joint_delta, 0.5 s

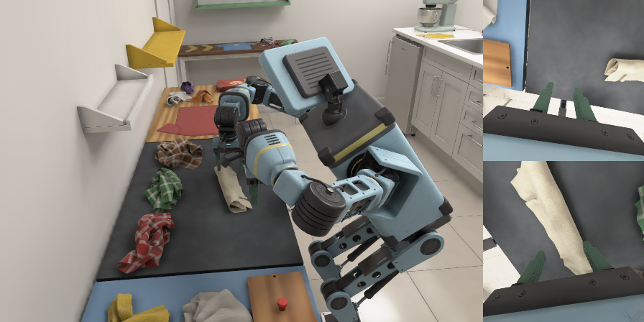R joints 145 29 -98 101 106 -90 -14, 503 -109 893, 0 -3 -100, 100 -8 1, 72. L joints 146 48 -84 115 -68 102 -109, 441 204 960, 0 0 -100, 1 -100 0, 39. Torso joints 265. Base. Camera 517 1195 1600, -4 -88 -46, -100 7 -4

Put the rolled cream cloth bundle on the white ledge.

R486462504468490504358504 B500500500
